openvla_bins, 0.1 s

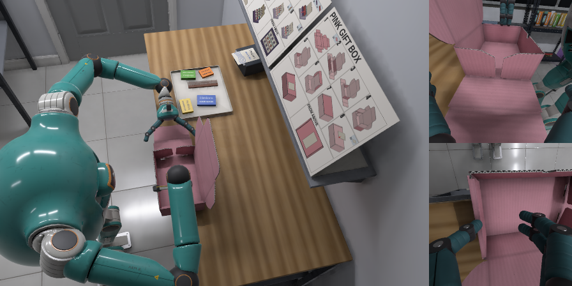R -130 185 1283, -9 36 93, -19 -92 34, 58, tips 0 -38 144, 12 37 146, -12 37 147. L -176 -14 1453, 17 96 -21, -98 13 -17, 126, tips 0 101 126, 12 -102 129, -12 -102 129. Base. Camera 2120, 7 -51 -86

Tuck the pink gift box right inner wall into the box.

127 133 138 122 130 127 121 128 127 129 128 128 128 128 128 128 128 128 128 128 128 128 255 128 128 128 128 128 128 128 128 128 128 128 128
